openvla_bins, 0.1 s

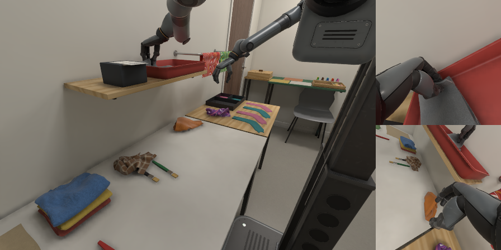R 212 -272 1028, -1 90 44, -99 6 -13, 45, tips 17 16 124, 26 77 125, 6 78 124, -15 78 121. L -195 -327 862, -21 85 48, 92 34 -19, 0, tips 16 -36 123, 24 -54 125, 6 -52 126, -13 -48 121. Base. Camera 1317, 2 -90 -43

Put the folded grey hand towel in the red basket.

128 128 128 128 128 128 119 128 128 128 128 128 128 128 128 128 128 128 128 127 129 128 129 127 130 0 128 128 128 128 128 128 128 128 128 128 128 128 128 128 128
